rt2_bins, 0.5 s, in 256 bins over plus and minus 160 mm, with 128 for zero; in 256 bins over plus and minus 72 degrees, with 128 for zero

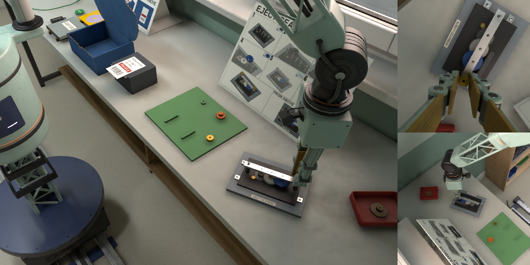R 823 516 81, 0 0 -100, -72 69 0, 21. Camera 1051 0 757, -53 44 -72, 64 77 0

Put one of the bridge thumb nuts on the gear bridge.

0 128 128 128 128 128 128 204
